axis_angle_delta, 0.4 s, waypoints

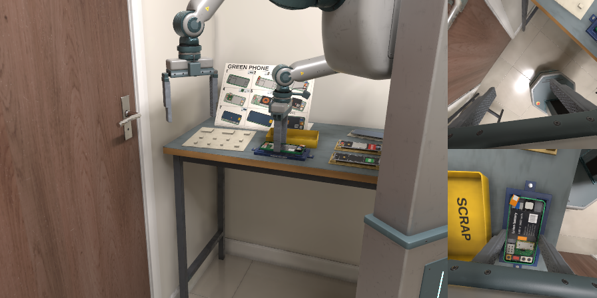R 571 -65 33, 0 0 -100, -69 72 0, 75. L 464 319 218, 0 0 -100, 0 -100 0, 128. Base. Camera -648 723 534, 86 -39 -34, -42 -91 0

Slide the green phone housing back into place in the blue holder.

right position: 0.0 -0.1 -0.7; gripper: 7.1
left position: 0.0 0.0 0.0
base: 0.0 0.0 0.0
